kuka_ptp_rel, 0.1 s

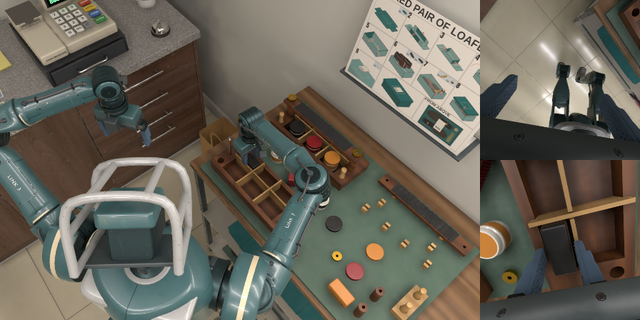R joints 97 17 -106 70 -79 79 -3, 554 -82 82, 1 0 -100, -81 58 -1, 39. L joints 149 48 -117 109 131 -98 54, 356 216 344, 0 0 -100, 0 -100 0, 110. Torso joints 388. Base. Camera -206 -276 1254, 53 16 -83, 28 -96 0

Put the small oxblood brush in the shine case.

R: PTP_REL {A1 1.16, A2 0.31, A3 0.54, A4 0.28, A5 0.64, A6 1.21, A7 0.41}
R: GRIP(47.8)
